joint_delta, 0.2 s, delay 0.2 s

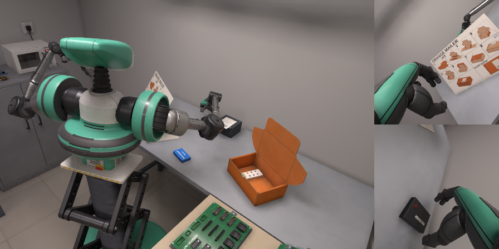R joints 60 43 -48 66 73 -47 -60, 691 -318 61, 42 -26 -87, 54 84 1, 79, tips 15 0 125, 24 94 126, 6 94 126, -10 40 66, -22 39 60. L joints 11 61 38 131 99 -83 -14, 385 281 340, 33 -15 -93, -63 70 -34, 40, tips 15 -19 124, 24 -74 125, 6 -74 125, -10 -40 66, -22 -39 59. Torso joints 259. Base. Camera -703 -535 843, 82 21 -54, 28 -96 5

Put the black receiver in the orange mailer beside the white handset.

R486499500497496517499499t500501500i500499500m500498500r500500500l500500500 L500500500500500500500501t500500500i500500500r500500500l501500500 B500500500
